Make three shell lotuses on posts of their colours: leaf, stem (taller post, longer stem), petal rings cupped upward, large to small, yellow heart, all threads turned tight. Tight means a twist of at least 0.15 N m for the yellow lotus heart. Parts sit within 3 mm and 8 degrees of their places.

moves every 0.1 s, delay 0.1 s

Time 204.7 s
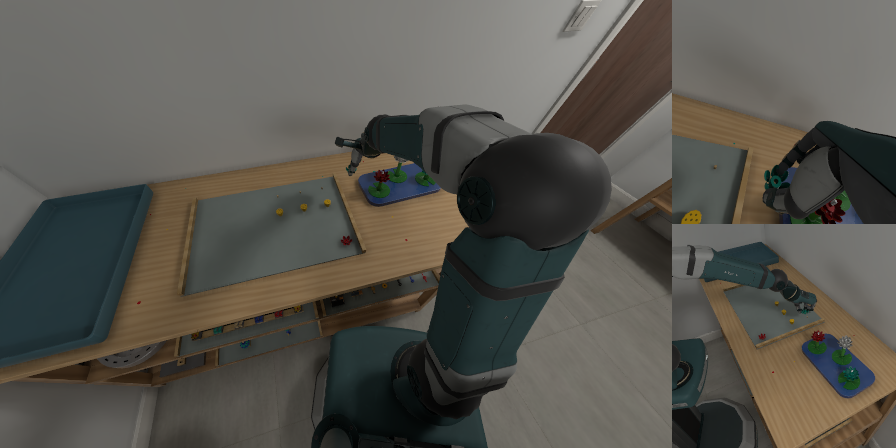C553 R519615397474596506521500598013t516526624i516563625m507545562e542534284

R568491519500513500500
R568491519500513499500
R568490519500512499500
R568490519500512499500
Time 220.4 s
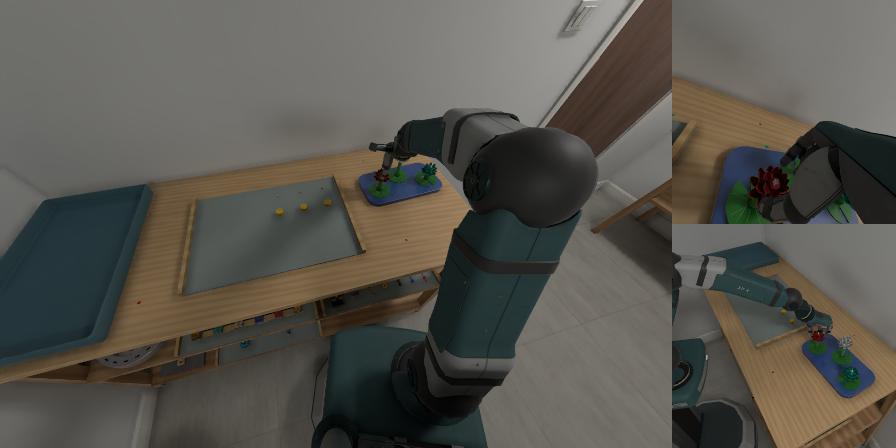C553 R540624402483599504523500597030t515516624i515578625m506543574e545536290

R494481498500499500500
R487476495500497500500
R475481491500494499500
R461493487500490498500
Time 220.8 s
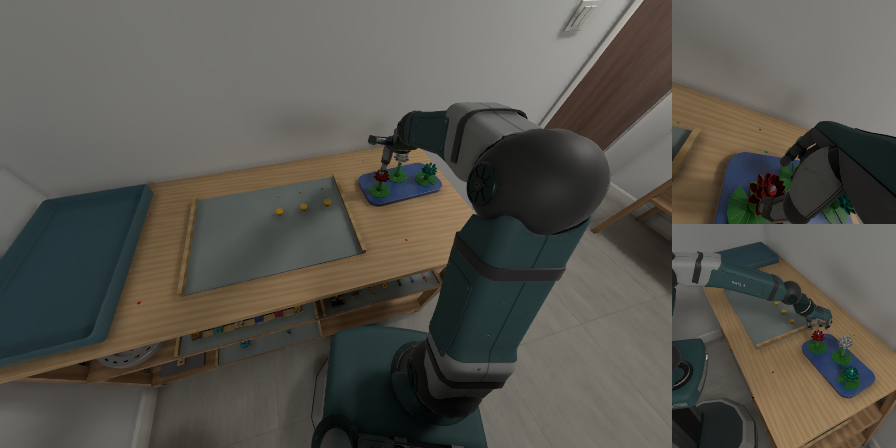C553 R537616401484599504520499598030t515516624i515578625m506543574e544534286

R451507484499486497500
R448517484499483495500
R448523483500481494500
R449524484501480493500
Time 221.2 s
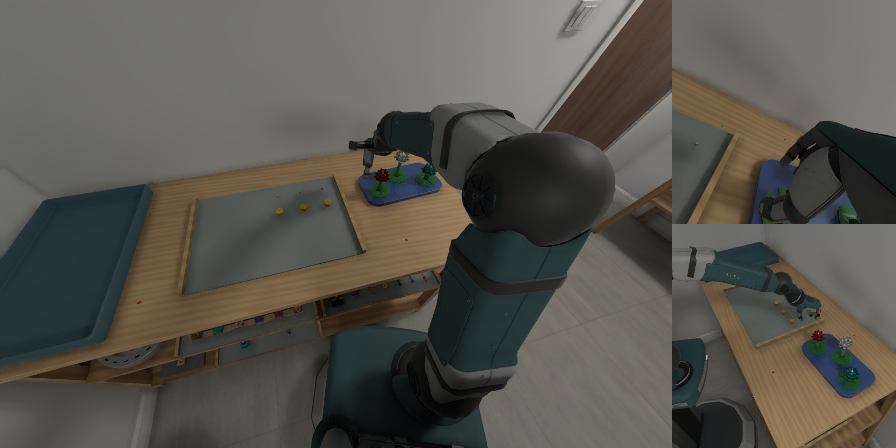C553 R521618395488599501503500600030t515516624i515578625m506543574e541534284

R452524484501480493500
R455523485501482494500
R461523487500486496500
R468521490500490498500
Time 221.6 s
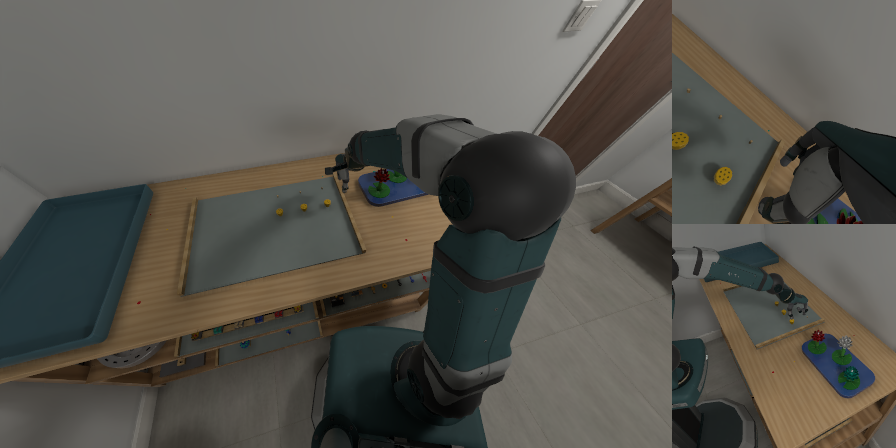C553 R500629388499600500473500596030t515516624i515578625m506543574e535536287

R477518492500494499500
R485514494500496500500
R492510496
R496507499
